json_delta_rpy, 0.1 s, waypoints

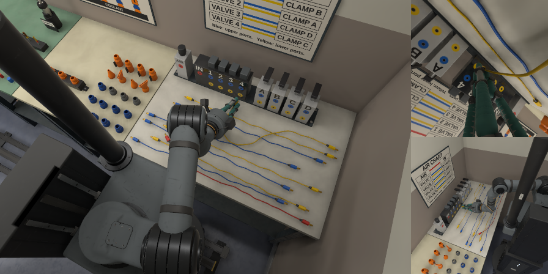R 123 606 51, 10 90 -42, -4 -41 -91, 15. Base. Camera 304 59 979, -22 35 -91, 90 43 -5

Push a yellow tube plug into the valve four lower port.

{"arm": {"position": {"x": 2.3, "y": 5.2, "z": 1.0}, "rotation": {"roll": 0.5, "pitch": 0.2, "yaw": 2.0}, "grip": 0.00}, "base": {"forward": -0.4, "left": 0.0, "turn_left": 0.0}}
